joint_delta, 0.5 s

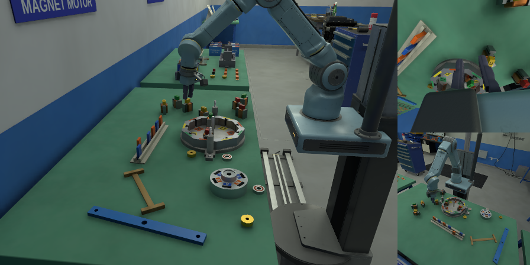R joints -15 39 -9 95 -7 48 20, 619 80 114, 11 -2 -99, -47 -88 -3, 25. Torso joints 542. Base. Camera 447 1223 498, 9 -90 -43, -99 -11 1

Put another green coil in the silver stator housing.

R626583489331487658414500
